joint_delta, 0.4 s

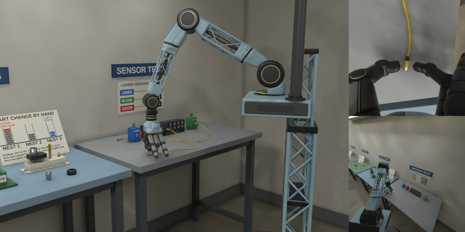R joints -3 53 11 108 -24 21 -104, 665 126 871, 0 0 -100, -72 70 0, 26, tips 0 -26 158, 30 122 160, 0 23 160, -30 122 160. Torso joints 655. Base. Camera 3 1891 1397, 28 -94 -17, -96 -29 0

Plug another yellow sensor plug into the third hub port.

R497512496495497494502501t500500500i500504496m500500500r500504496 B500500500
